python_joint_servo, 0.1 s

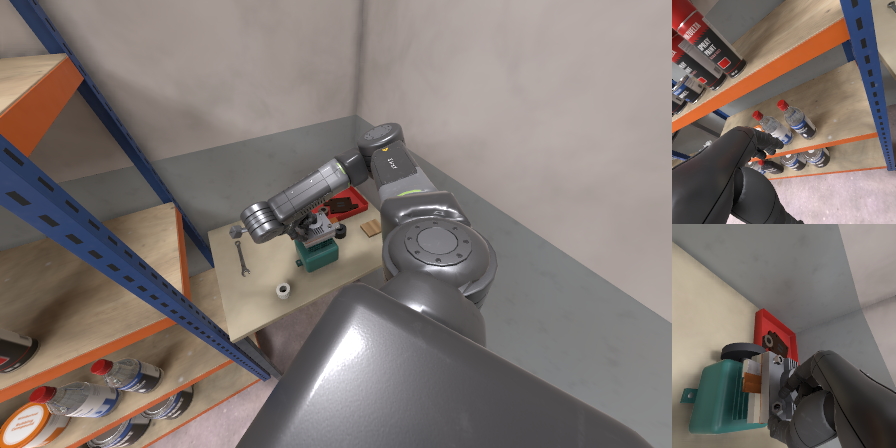R joints 77 61 -102 118 45 -110 112, 350 -395 191, -28 -26 -92, 52 -85 8, 12, tips 15 28 124, 15 66 125, 6 44 74, -9 40 66, -21 39 59. L joints -11 6 -3 136 5 -87 3, 330 198 142, 0 0 -100, -100 8 0, 96, tips 15 12 123, 21 -106 124, 4 -106 125, -13 -107 122, -28 -104 102. Torso joints 386. Base. Head -58 47. Camera 32 -69 718, 36 -57 -74, -85 -53 0
right.servo_j([1.351, 1.068, -1.789, 2.065, 0.789, -1.926, 1.950])
right.gripper.move(0.012)
right.move_thumb(0.015, 0.028, 0.124)
right.move_index(0.015, 0.066, 0.125)
right.move_middle(0.006, 0.044, 0.074)
right.move_ring(-0.009, 0.040, 0.066)
right.move_little(-0.021, 0.039, 0.059)
left.servo_j([-0.191, 0.112, -0.057, 2.369, 0.084, -1.519, 0.053])
left.gripper.move(0.096)
left.move_thumb(0.015, 0.012, 0.123)
left.move_index(0.021, -0.106, 0.124)
left.move_middle(0.004, -0.106, 0.125)
left.move_ring(-0.013, -0.107, 0.122)
left.move_little(-0.028, -0.104, 0.102)
torso.move(0.386)
base.move(0.000, 0.000, 0.000)
head.move(-1.013, 0.827)

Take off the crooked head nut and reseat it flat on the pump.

right.gripper.move(0.007)
right.move_thumb(0.015, 0.031, 0.124)
right.move_index(0.015, 0.062, 0.125)
right.move_middle(0.006, 0.043, 0.075)
right.move_ring(-0.010, 0.040, 0.066)
right.move_little(-0.021, 0.039, 0.060)
head.move(-1.012, 0.826)
